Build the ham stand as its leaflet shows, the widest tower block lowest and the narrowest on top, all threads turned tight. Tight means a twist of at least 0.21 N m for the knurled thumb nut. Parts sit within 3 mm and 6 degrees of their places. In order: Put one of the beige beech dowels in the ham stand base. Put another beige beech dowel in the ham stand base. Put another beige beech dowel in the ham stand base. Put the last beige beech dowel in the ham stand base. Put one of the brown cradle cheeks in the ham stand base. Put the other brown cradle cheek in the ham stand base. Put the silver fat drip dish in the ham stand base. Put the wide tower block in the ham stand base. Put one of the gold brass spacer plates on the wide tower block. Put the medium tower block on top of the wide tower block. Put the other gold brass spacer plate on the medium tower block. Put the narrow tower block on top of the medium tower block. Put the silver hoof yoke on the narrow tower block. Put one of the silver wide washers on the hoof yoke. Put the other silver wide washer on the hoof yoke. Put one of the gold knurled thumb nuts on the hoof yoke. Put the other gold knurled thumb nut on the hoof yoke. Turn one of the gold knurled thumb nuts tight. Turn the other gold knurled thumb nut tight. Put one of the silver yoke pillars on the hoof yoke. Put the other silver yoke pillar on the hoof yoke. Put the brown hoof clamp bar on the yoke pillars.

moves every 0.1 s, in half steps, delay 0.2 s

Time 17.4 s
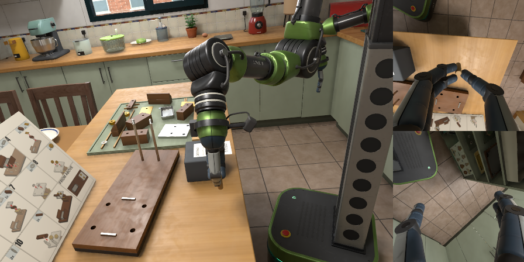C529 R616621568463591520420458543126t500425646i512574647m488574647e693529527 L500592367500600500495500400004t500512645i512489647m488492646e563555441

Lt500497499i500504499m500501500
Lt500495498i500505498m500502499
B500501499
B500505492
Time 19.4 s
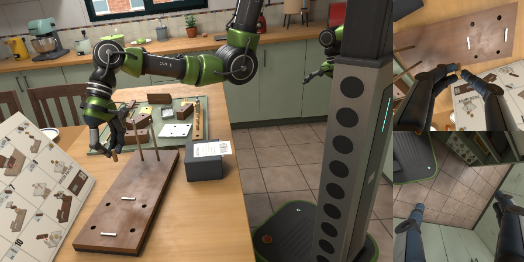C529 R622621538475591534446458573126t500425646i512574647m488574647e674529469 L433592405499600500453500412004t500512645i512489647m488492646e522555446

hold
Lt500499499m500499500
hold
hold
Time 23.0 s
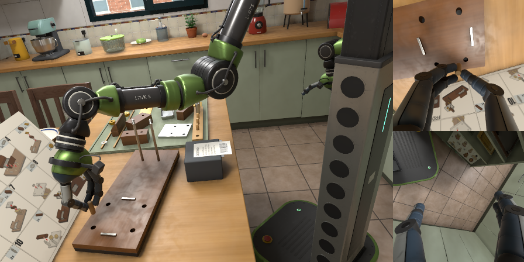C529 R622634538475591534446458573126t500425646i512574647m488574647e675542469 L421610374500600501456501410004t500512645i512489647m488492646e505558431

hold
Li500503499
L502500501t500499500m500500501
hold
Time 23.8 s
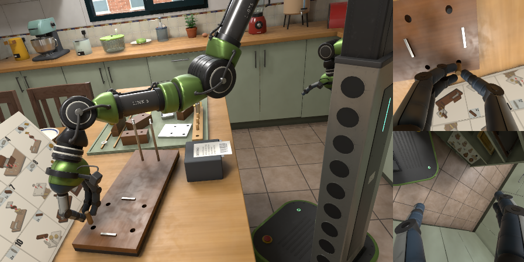C529 R623634538475591534446458573126t500425646i512574647m488574647e675542469 L420613371500600500457500410004t500512646i512489647m488492646e503557429

L501520498505498498500i500502499
L500522500
L502524501
L502526501
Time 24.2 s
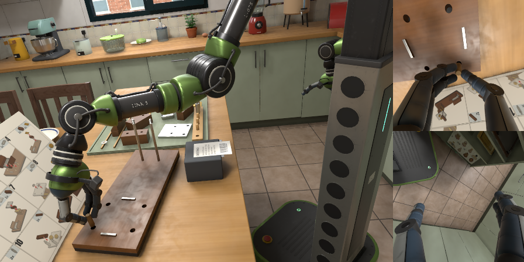C529 R623634538475591534446458573126t500425646i512574647m488574647e675542469 L420615371501600504457504410005t500513646i512489647m488491646e503556428

L502528501
L502522501
hold
hold
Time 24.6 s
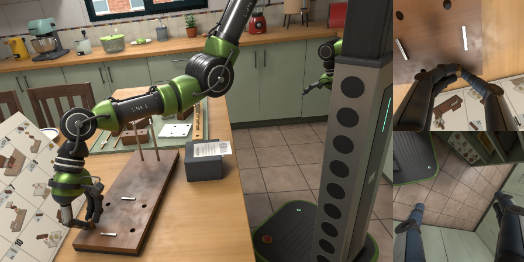C529 R623634538475591534446458573126t500425646i512574647m488574647e675542469 L420619371501600504457504410005t500512646i512489647m488491646e502555427

hold
hold
Lt500499500i500501500
Lt500499500i500501500
Lt500501500i500499500m500498500
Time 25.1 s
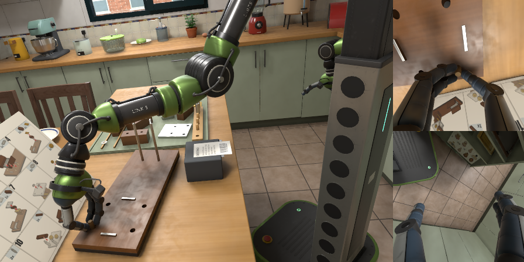C529 R623634538475591534446458573126t500425646i512574647m488574647e675542469 L420620370501600504457504410005t500512646i512489647m488491646e502555427

L502494501t500503500i500497500m500497500
L502476501t500505500i500496500m500495500
L503450504t500507500i500493500m500492500
L510414510500504500500i500495500
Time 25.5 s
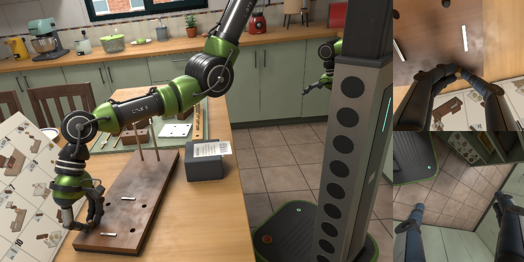C529 R623634538475591534446458573126t500425646i512574647m488574647e675542469 L420620371501600504457504410009t500514646i512487647m488489646e502555427

L523384521500508500500t500503499
L545368542500514500500
L568368568500520500500
L589382593500526500500
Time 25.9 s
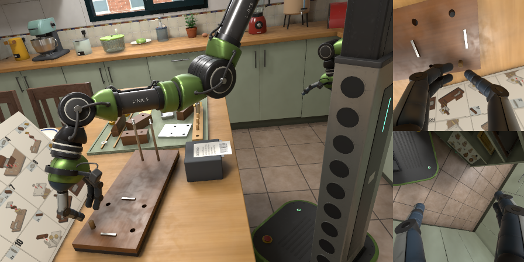C529 R622634538475591534446458573126t500425646i512574647m488574647e675542469 L422608372501600503456503410020t500520646i512482647m488482646e504557428

L601400613500532500500
L609420628500534500500
L611438636501538498500
L609452644499538497500
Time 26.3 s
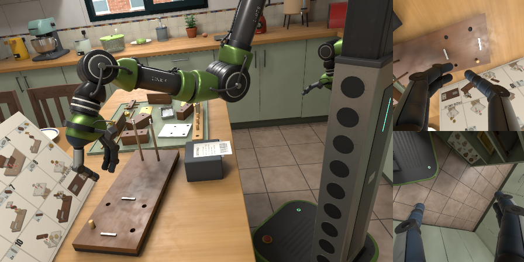C529 R623634538475591534446458573126t500425646i512574647m488574647e675542469 L432592383500600503446502416021t500520645i512482647m488482646e514563435

L606462649499540497500
L602474654500540500500
L600482657500542500500
L595490662500542500500
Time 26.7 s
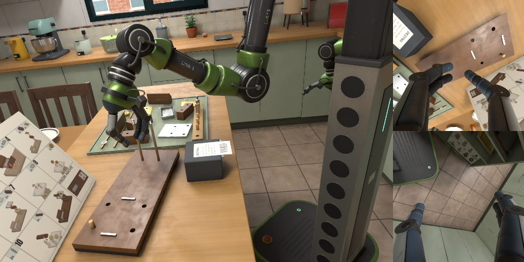C529 R623634539475591534446458573126t500425646i512574647m488574647e675542470 L451583406501600501429502430021t500520645i512482647m488482646e529570446

L590496663501542498500
L585504668501540498500
L579512667500540500500
L574522668500540500500
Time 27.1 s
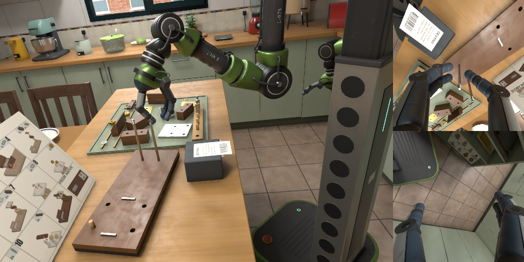C529 R623634539475591534446458573126t500425646i512574647m488574647e675542469 L465581430501600500416501447021t500520645i512482647m488482646e548572454

L568530670502540501500
L562540669502540501500
L556552668502540501500
L547570663502538501500
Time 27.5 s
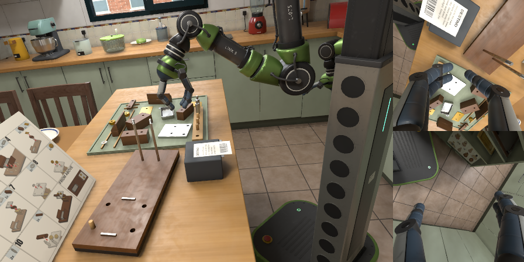C529 R623634539475591534446458573126t500425646i512574647m488574647e675542469 L476584455500600499406500465021t500520645i512482647m488482646e566570452

L538588654502534501500
L529608633502528501500
L521618606503522499500
L514610571503516499500
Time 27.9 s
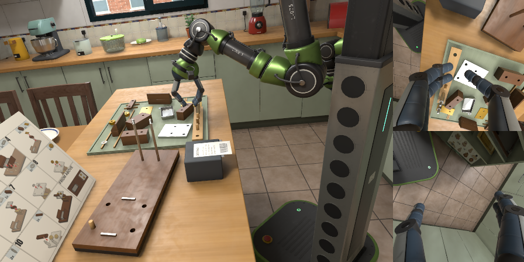C529 R623634539475591534446458573126t500425646i512574647m488574647e675542469 L483594479500600499401499483021t500520645i512482647m488482646e570569442

L508592540
L506562519
L502534508
hold
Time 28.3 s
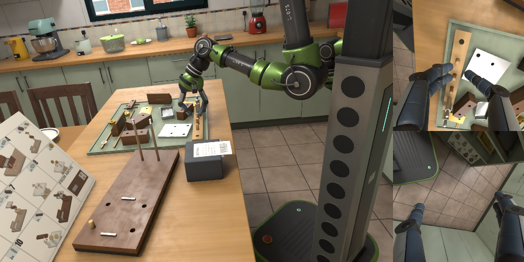C529 R623634539475591534446458573126t500425646i512574647m488574647e675542469 L486610490500600499400500492021t500520645i512482647m488482646e568568437

hold
hold
hold
hold
hold
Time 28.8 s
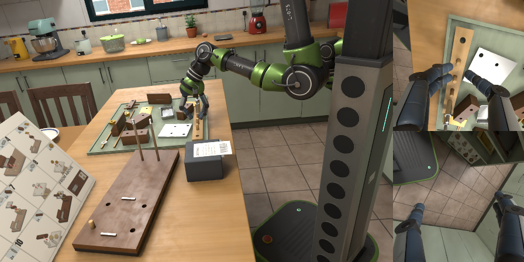C529 R623634539475591534446458573126t500425646i512574647m488574647e675542469 L486613491500600500400500492021t500520645i512482647m488482646e569568437

L498502499
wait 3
L500510500
L500522500
L500536500
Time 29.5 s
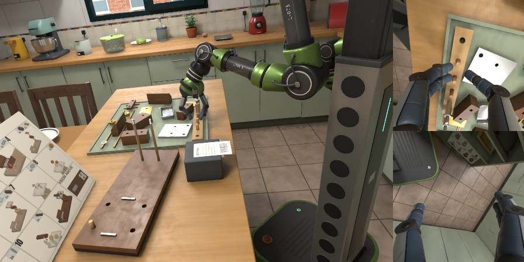C529 R623634539475591534446458573126t500425646i512574647m488574647e675542469 L486613491500600500400500492021t500520645i512482647m488482646e569568437

L500542500
L500542500
L500538500
L500526500
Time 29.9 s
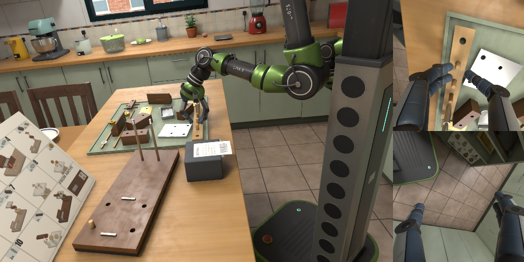C529 R623634539475591534446458573126t500425646i512574647m488574647e675542469 L486617490500600500400500492021t500520645i512482647m488482646e569568437

hold
hold
hold
hold
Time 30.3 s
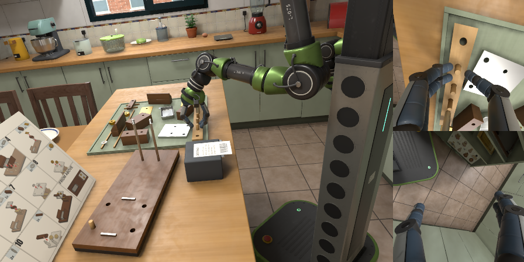C529 R623634539475591534446458573126t500425646i512574647m488574647e675542469 L486622490500600500400500492021t500520645i512482647m488482646e569568437

Lt500497500i500505499m500503500
Lt500496500i500506499m500504500
Lm500504500
Lt500496500i500505500m500504500
Lt500496500m500504500
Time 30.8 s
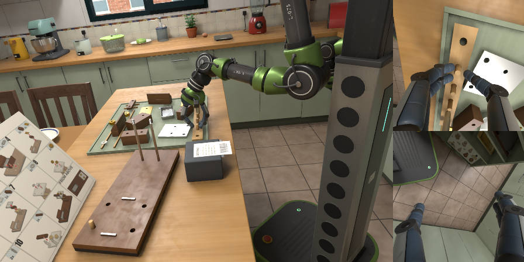C529 R623634539475591534446458573126t500425646i512574647m488574647e675542469 L486622490500600500400500492015t500517645i512486646m488485646e569568437

Lt500496500
Lt500496499i500503499m500503499
Lt500488495i500510496m500509497
Lt500483491i500515493m500514494
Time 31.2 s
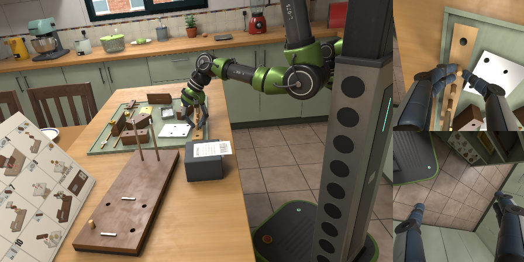C529 R623634539475591534446458573126t500425646i512574647m488574647e675542469 L486622490500600500400500492008t500514645i512489647m488488646e569568437

Lt500487493m500510495
L500500500t500490496i500513495m500505498
Lt500493498i500513495m500501500
Lt500494498m500500501
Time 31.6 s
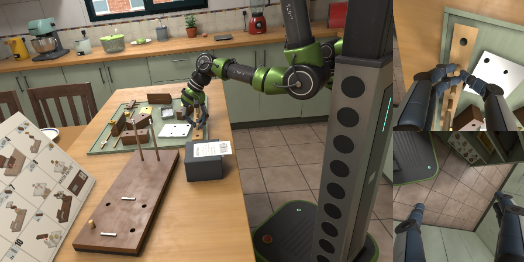C529 R623634539475591534446458573126t500425646i512574647m488574647e675542469 L486622490500600500400500492000t500508643i512488647m488499642e569568437

Lt500495498i500512495m500499500
Lt500496499i500511496m500498501
L500498500t500498500i500509497m500497502
L500480500t500499500
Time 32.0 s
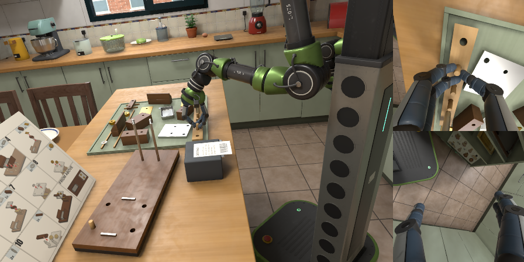C529 R623634539475591534446458573126t500425646i512574647m488574647e675542469 L486622490500600500400500492000t500509644i512488647m488498643e569568437

L496460500i500508497m500497501
L476440499500498500500t500499500i500506498m500497501
L447428497500494500500t500500499i500505498m500497501
L407432487498488499500t500501500m500497501
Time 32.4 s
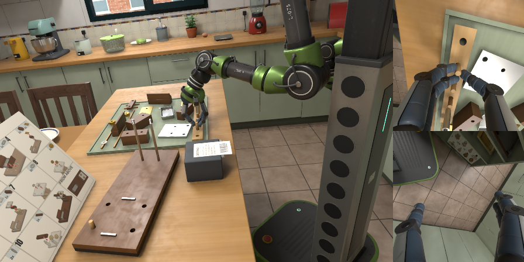C529 R623634539475591534446458573126t500425646i512574647m488574647e675542469 L485619490500600500400500492002t500511645i512489647m488495645e569568437

L374442474498482499500
L353456458498476499500t500497499i500506498m500500499
L342466443499474502500t500493498i500507498m500503499
L343472428499472502500t500492497i500507497
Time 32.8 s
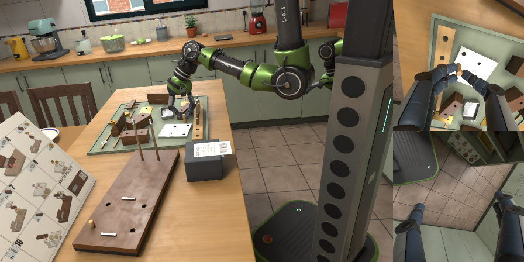C529 R623634539475591534446458573126t500425646i512574647m488574647e675542469 L472609488500600500401500486005t500513645i512490646m488492646e563570445

L349476413499470502500i500508497m500503499
L359480398499470502500t500495498
L369482385499470502500t500497499i500508497m500500501
L381486374499468502500i500507497
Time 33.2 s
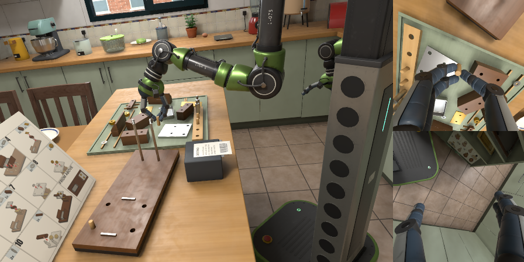C529 R623634539475591534446458573126t500425646i512574647m488574647e675542469 L448605478500600500404500471001t500510644i512489647m488495644e546572455

L394488362499468502500t500498500m500498501
L409490352499468502500t500499500i500506498
L422492343499468502500t500499500i500505498m500498500
L440496337497468501500t500499500m500498501
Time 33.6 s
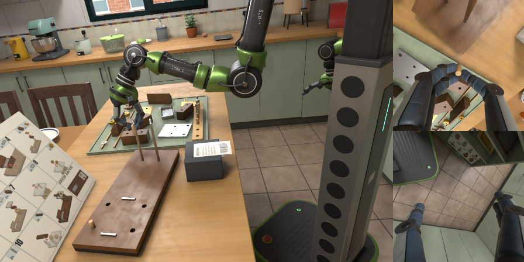C529 R623634539475591534446458573126t500425646i512574647m488574647e675542469 L432603462500600500409501458002t500511645i512489647m488494645e530570457

L456500332497468501500i500503499m500498501
L472504327497470501500t500499500m500498501
L486506325499470502500
L502512325499472502500t500499499i500502499
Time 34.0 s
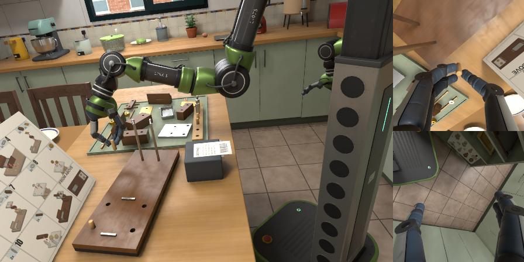C529 R623634539475591534446458573126t500425646i512574647m488574647e675542469 L420603439501600500417501444004t500512646i512489647m488492646e518567453

L516518329499474502500m500499500
L528528341497476501500
L535534358497478501500
L532540393497484501500t500497499i500505499m500501499
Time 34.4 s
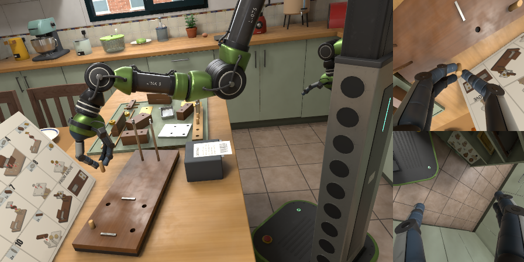C529 R623634538475591534446458573126t500425646i512574647m488574647e675542469 L419605409500600501428500431005t500513645i512489647m488491646e513565445

L527540428t500495498i500506498m500503499
L516530461499494502500t500494498
L509518482t500495498
Lt500496499
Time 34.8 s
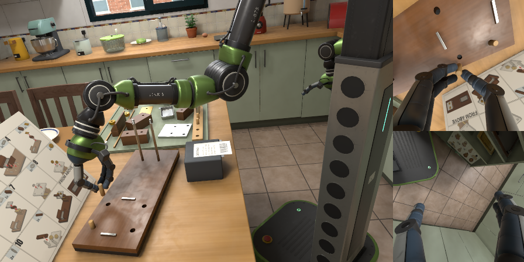C529 R623634538475591534446458573126t500425646i512574647m488574647e675542469 L422610393500600500434500425004t500512645i512490647m488492646e513564439

Lt500497499i500505498
Lt500498499m500499500
Li500504498
Lt500499500i500504499m500498501
Lm500499500
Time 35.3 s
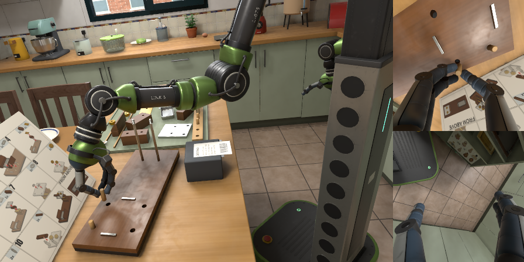C529 R623634538475591534446458573126t500425646i512574647m488574647e675542469 L423613391499600500435499424003t500512645i512489647m488493645e514564439

L503496504t500496499i500506498m500501500
Lt500496499i500505498m500501500
Lt500497499
Lt500498499i500504498m500499500
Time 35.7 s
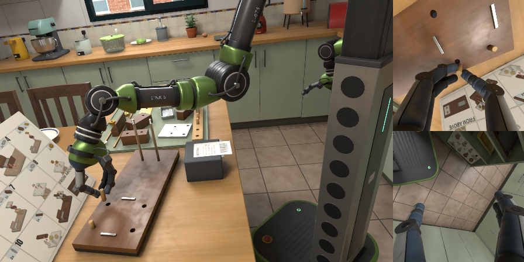C529 R623634538475591534446458573126t500425646i512574647m488574647e675542469 L423613391499600500435499424004t500512645i512490647m488493646e514564439

Lt500499500i500503499
Lm500498501
Lt500499500
hold
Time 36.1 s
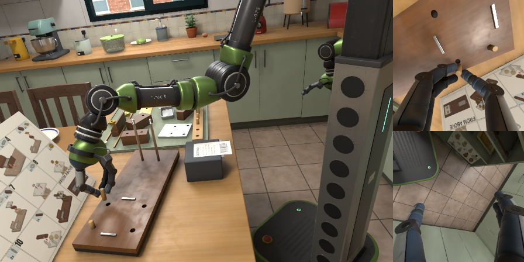C529 R623634538475591534446458573126t500425646i512574647m488574647e675542469 L424613391499600500435499424004t500512646i512490647m488492646e514564439

L504500500501500498500i500502499m500499500
L506504501505500496500
L507510499507500495500t500499500
L504518500
L504522500
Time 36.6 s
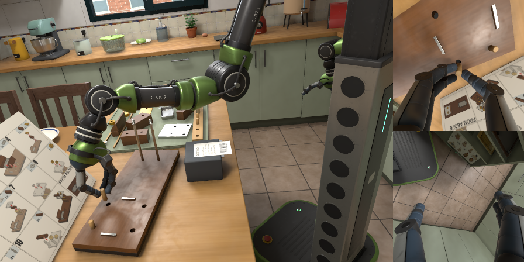C529 R623634538475591534446458573126t500425646i512574647m488574647e675542469 L424613391501600501435501424006t500513646i512489647m488491646e514564439

L504524502t500499499
L502526501
L502528501
L502526501
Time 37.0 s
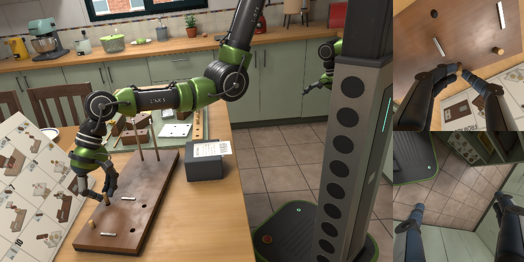C529 R623634538475591534446458573126t500425646i512574647m488574647e675542469 L424616391502600503435504424006t500513646i512489647m488490646e513564438

Lt500497499i500504499m500501500
Lt500496498m500502499
Lt500495498
Lt500496499
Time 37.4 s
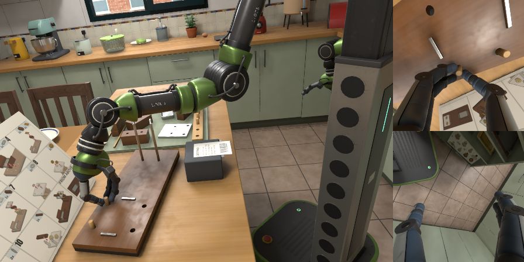C529 R623634538475591534446458573126t500425646i512574647m488574647e675542469 L424620391502600503435504424005t500513645i512490647m488491646e513564438

Li500505498
Lm500501500
Lt500499499i500503499
Lt500500499i500500501m500499500
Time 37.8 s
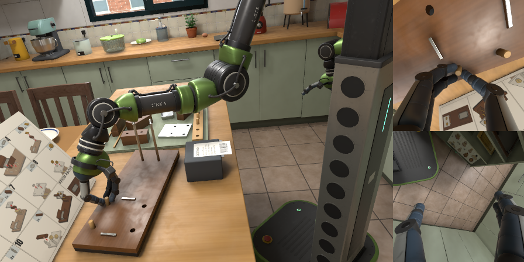C529 R623634538475591534446458573126t500425646i512574647m488574647e675542469 L424620391502600503435504424004t500512645i512489647m488492646e513564438

L502498501t500501500i500498500m500498500
Lt500503500i500497500m500496500
L502486501t500504500i500496499m500495500
L502468501t500507500i500493499m500492500
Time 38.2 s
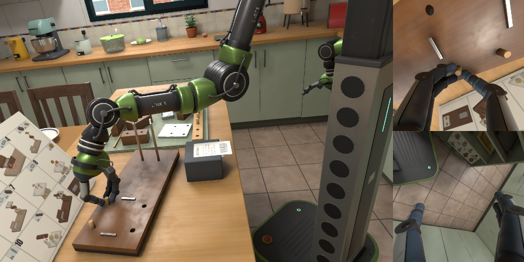C529 R623634538475591534446458573126t500425646i512574647m488574647e675542469 L424620391502600503435504424006t500513645i512488648m488491645e513564438

L498448512500502500500t500504501m500493501
L489432533500506500500t500503501i500496500
L478430567500512500500t500501500i500499500m500497501
L469434606500520500500
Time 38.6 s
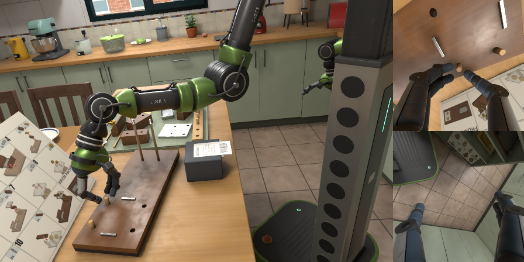C529 R623634538475591534446458573126t500425646i512574647m488574647e675542469 L424616391502600503435503424019t500519645i512482646m488484646e513564438

L466446636500526500500
L471458657500530500500
L480468666500532500500
L491476670500532500500
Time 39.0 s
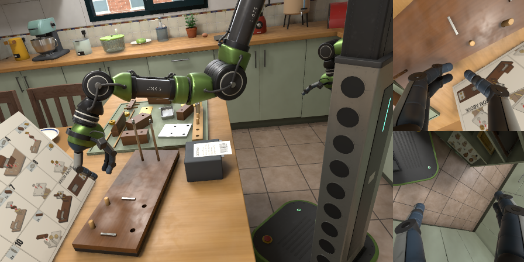C529 R623634538475591534446458573126t500425646i512574647m488574647e675542469 L420606406502600502427503431020t500519645i512481647m488482647e513564442

L505482670500534500500
L518486670500536500500
L533490669500536500500
L545494667502536501500
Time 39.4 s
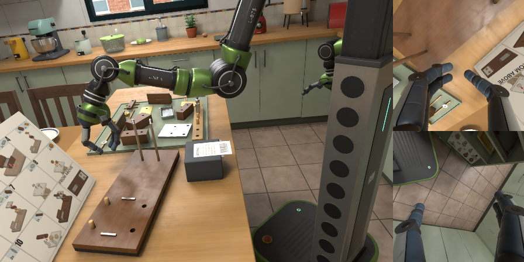C529 R623634539475591534446458573126t500425646i512574647m488574647e675542469 L418603432502600501417503445020t500519645i512481647m488482647e515566449

L559496662502538501500
L570500657502538501500
L585502651500538500500
L596504644500538500500
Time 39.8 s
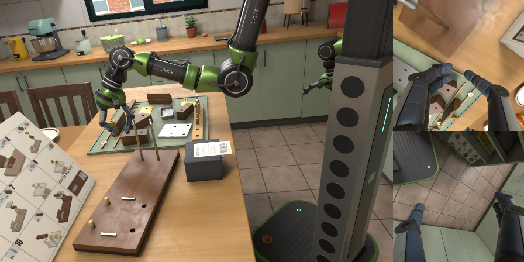C529 R623634539475591534446458573126t500425646i512574647m488574647e675542469 L425602457502600501408502462020t500519645i512481647m488482647e522568456

L608504634502538501500
L620506625502538501500
L630508614502536501500
L638510603502536501500
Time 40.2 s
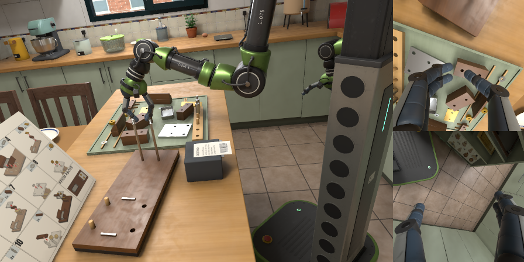C529 R623634539475591534446458573126t500425646i512574647m488574647e675542469 L437603476502600500402501479020t500519645i512481647m488482647e533571458

L646514591502536501500
L651516578502536501500
L651522565500534500500
L646526550501530498500
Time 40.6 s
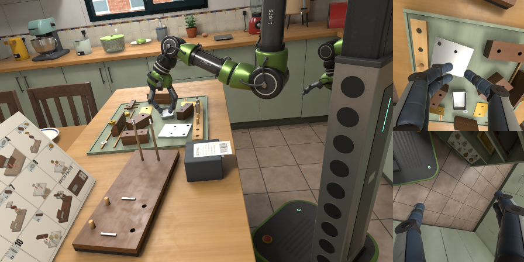C529 R623634539475591534446458573126t500425646i512574647m488574647e675542469 L460604494500600499400500500020t500519645i512481647m488482647e548572454

L623534536501524498500
L593538522503516499500
L558536510503510499500
L529524504
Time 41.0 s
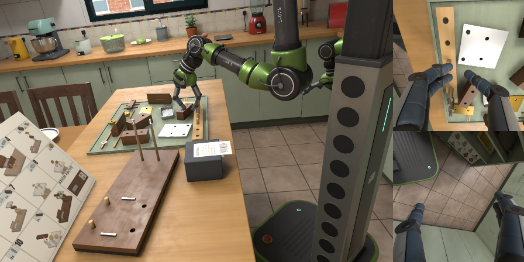C529 R623634539475591534446458573126t500425646i512574647m488574647e675542469 L480608502500600499401500514020t500519645i512481647m488482647e560571444

hold
hold
hold
hold
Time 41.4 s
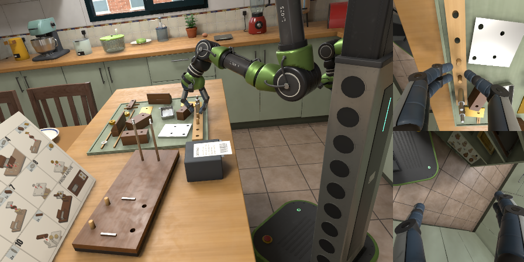C529 R623634539475591534446458573126t500425646i512574647m488574647e675542469 L487612503500600500402500518020t500519645i512481647m488482647e563570439

hold
hold
hold
L500502500
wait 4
L498512499
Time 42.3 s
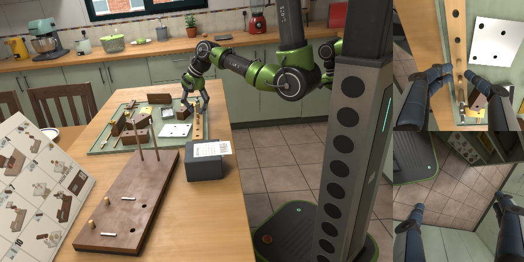C529 R623634539475591534446458573126t500425646i512574647m488574647e675542469 L487612503500600500402500519020t500519645i512481647m488482647e563570439

L498524499
L498538499
L498544499
L497544501
L500540500
